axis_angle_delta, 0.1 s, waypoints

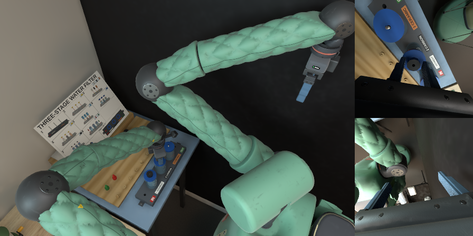R 103 -365 1523, 0 0 -100, 0 -100 0, 110. L 544 -167 1016, 0 0 -100, -74 67 0, 39. Base. Camera 133 316 2059, 34 -54 -77, -86 -51 -2

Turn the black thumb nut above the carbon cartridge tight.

right position: -0.1 -0.1 0.0; rotation: -0.38 -0.92 -0.04 0.1
left position: 0.0 0.0 0.0; rotation: 0.04 -0.04 -1.00 0.7; gripper: 2.3
base: 0.0 0.0 0.0
